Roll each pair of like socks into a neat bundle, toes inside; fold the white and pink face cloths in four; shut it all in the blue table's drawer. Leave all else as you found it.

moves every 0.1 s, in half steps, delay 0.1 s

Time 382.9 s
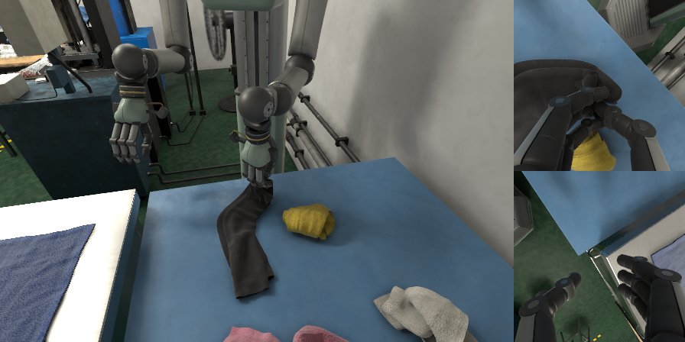C538 R417598394493593463483462409050t500465645i523532646m500533647r477533646e426568503 L499617386507599512566486574000t500503642i523503641m500488647r477505641e529567460

L484498484512500494500i500501500m500517494r500501500
L486502484514500492500
L486504484514500492500t500484491
L486504484514500492500i500501500m500518493r500501500
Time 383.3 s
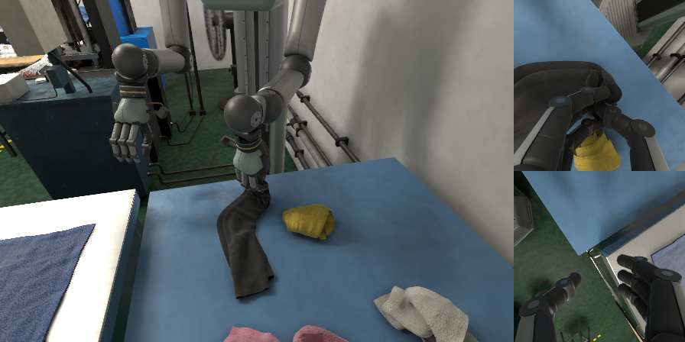C538 R417598394493593463483462409050t500465645i523532646m500533647r477533646e426568503 L496616383513597522565475572000t500503642i523504642m500488647r477505641e525564451

L484506486514500492500
L486506486512500492500i500501500m500519493r500501500e496484450
L488510486512500492500r500502500e498482450
L490512486512500492500e492480450
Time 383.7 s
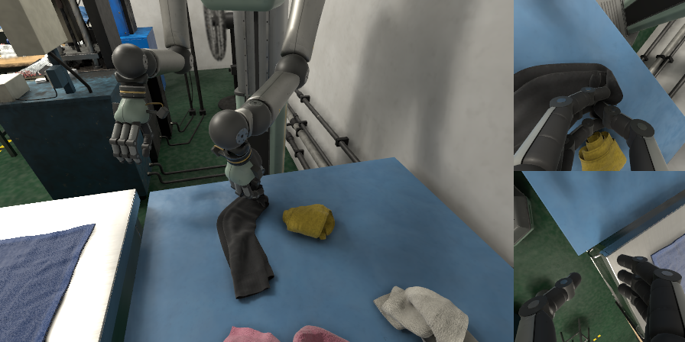C538 R417598394493593463483462409050t500465645i523532646m500533647r477533646e426568503 L492618379519593532563464569000t500502642i523504642m500487648r477506642e523561440

L490514488512500494500t500484490i500501499e482476454
L490512490510500494500m500520492r500501499
L492506494506500496500
Li500501500
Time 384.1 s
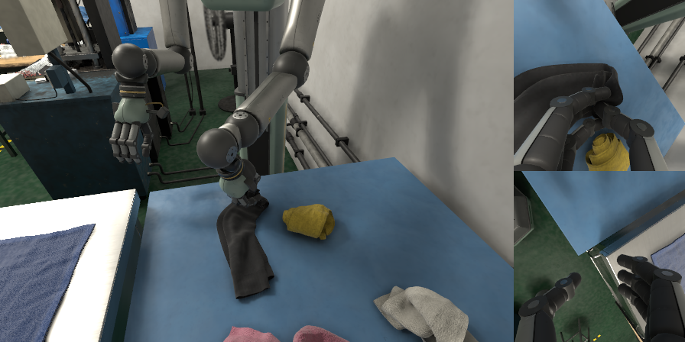C538 R417598393493593463483462409050t500465645i523532646m500533647r477533646e426568503 L490621377524589540561454565000t500502642i523505641m500487648r477507641e520556432

hold
hold
hold
L498500498502500500500
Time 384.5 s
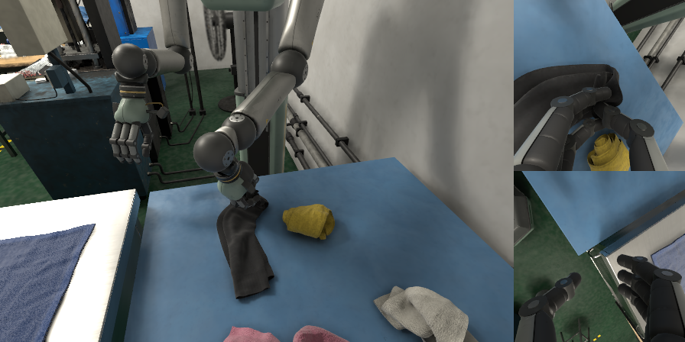C538 R417598394493593463483462409050t500465645i523532646m500533647r477533646e426568503 L490621377524588540561454565000t500502642i523506641m500487648r477507641e520556432

L494504492504500498500
L490506490504500498500
L490506490504500498500
L492506492502500498500
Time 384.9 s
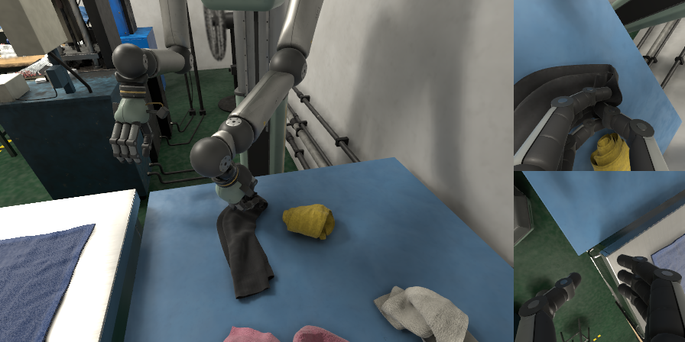C538 R417598394493593463483462409050t500465645i523532646m500533647r477533646e426568503 L489622375525587543560452564000t500502642i523506641m500487648r477507641e517553427

L494506494
L494508494502500500500
L494508494502500500500
L496506498
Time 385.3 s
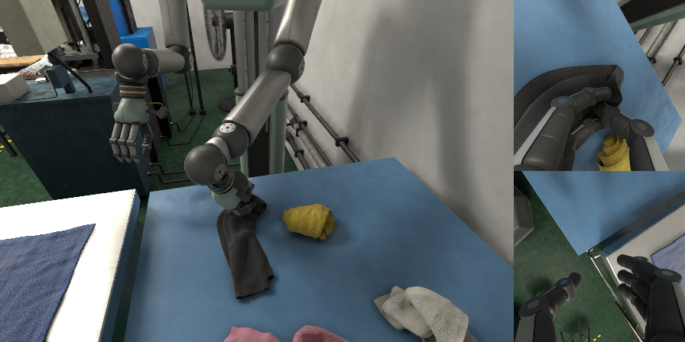C538 R417598394493593463483462409050t500465645i523532646m500533647r477533646e426568503 L487624373526586544560450563000t500502642i523506641m500487648r477507641e515549423

hold
L502498502
hold
hold
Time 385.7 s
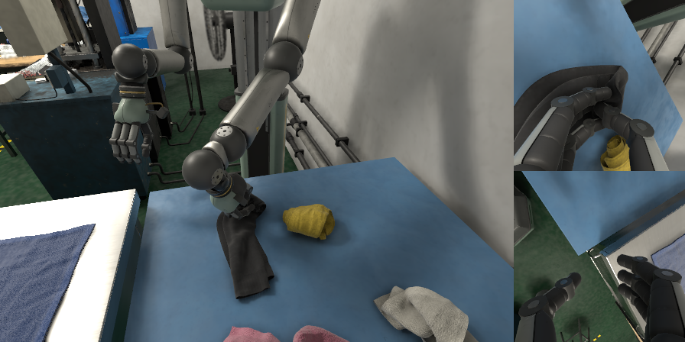C538 R417598394493593463483462409050t500465645i523532646m500533647r477533646e426568503 L487625372526586544560450563000t500502642i523506641m500487648r477507641e515549423

hold
hold
L502496502
hold
hold
